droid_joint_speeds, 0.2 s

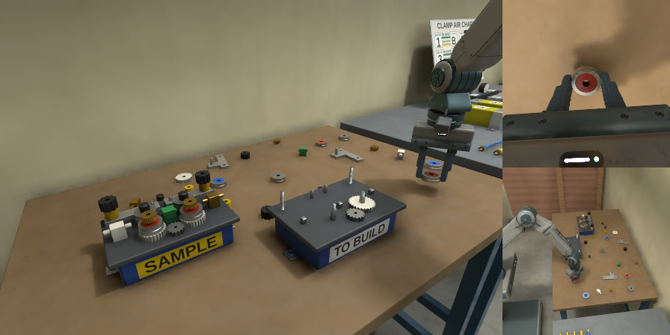R joints -17 48 -26 99 31 40 33, 590 -21 40, 0 0 -100, 86 51 0, 39. Torso joints 533. Base. Camera 269 639 359, 80 -43 -42, -49 -87 -5

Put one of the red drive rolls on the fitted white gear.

[-0.52, -0.17, -0.17, 0.08, 0.00, 0.14, 0.38, 1.00, 0.000, 0.000, 0.000, 0.00]
